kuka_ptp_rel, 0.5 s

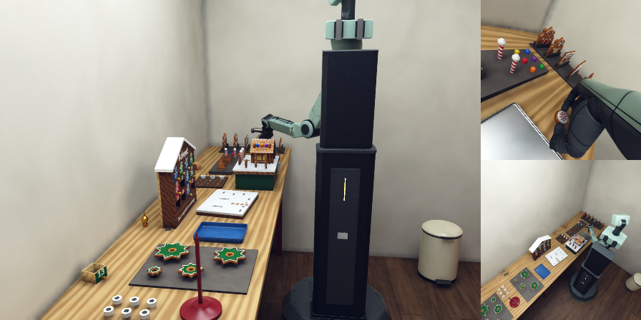R joints -47 24 71 -21 -65 38, 567 444 912, 0 0 -100, 97 22 0, 15, tips 22 32 128, 23 81 130, 8 53 80, -14 50 71. Torso joints 789. Base. Camera -2010 190 1611, 95 15 -28, 15 -99 -2

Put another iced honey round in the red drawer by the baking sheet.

PTP_REL {A1 2.75, A2 2.74, A3 -0.84, A4 -7.25, A5 -8.96, A6 15.60}
GRIP(11.8)
